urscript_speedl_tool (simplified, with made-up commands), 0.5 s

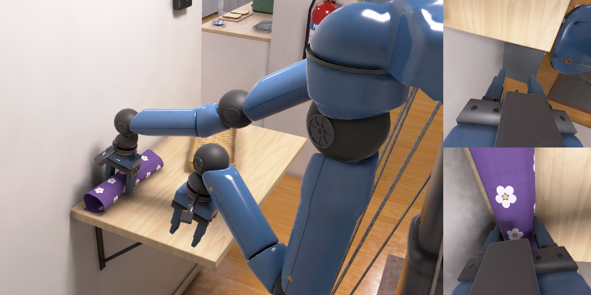R -279 803 1233, -19 98 10, 87 21 -44, 61. L -60 726 914, -25 96 13, 86 28 -42, 50. Base. Camera 828, 2 48 88, 100 -3 0

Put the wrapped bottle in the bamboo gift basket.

right: speedl(in_tool([0.000, -0.002, -0.124, 0.00, 0.00, 0.00]), a=5)
right: rq_move(114)
left: speedl(in_tool([0.000, 0.000, 0.000, 0.00, 0.00, 0.00]), a=5)
left: rq_move(120)
set_base([0.000, 0.000, 0.000])
